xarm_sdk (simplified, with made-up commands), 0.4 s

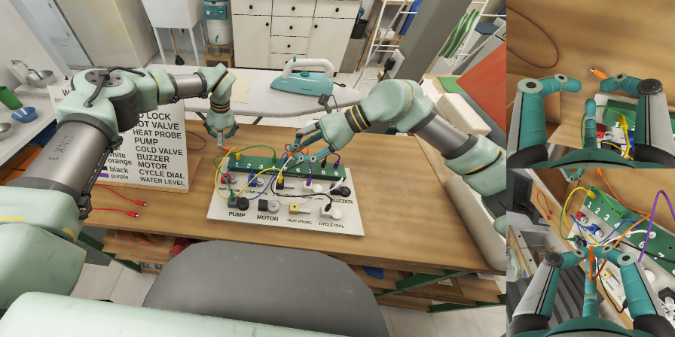R 503 -64 1000, 0 71 -70, -1 -70 -71, 7, tips 0 -10 146, 11 6 146, -10 6 147. L 642 191 881, 7 12 -99, 63 -78 -5, 31, tips 0 24 132, 20 -12 132, -20 -12 132. Base. Camera 103 8 1406, 62 7 -78, 12 -99 0
right.set_servo_cartesian([503.2, -64.1, 999.6, -134.8, 0.2, -0.2])
right.set_gripper_position(42)
right.move_thumb(0.0, -10.3, 146.4)
right.move_index(10.6, 6.3, 146.5)
right.move_middle(-10.1, 6.2, 146.6)
left.set_servo_cartesian([642.2, 191.3, 881.5, -176.9, -7.4, 38.7])
left.set_gripper_position(183)
left.move_thumb(0.0, 23.7, 132.0)
left.move_index(20.2, -11.8, 131.9)
left.move_middle(-19.8, -11.6, 131.7)
base.move(0.0, 0.0, 0.0)

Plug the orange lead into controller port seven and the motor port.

right.set_servo_cartesian([503.3, -64.1, 999.6, -134.8, 0.3, -0.2])
right.set_gripper_position(167)
right.move_thumb(0.0, 16.0, 128.9)
right.move_index(-21.6, -12.5, 119.9)
right.move_middle(21.8, -12.4, 119.1)
left.set_servo_cartesian([652.6, 195.5, 827.3, -177.5, -6.5, 35.3])
left.set_gripper_position(152)
left.move_thumb(0.0, 20.6, 133.0)
left.move_index(17.7, -10.5, 132.9)
left.move_middle(-17.7, -10.5, 132.0)
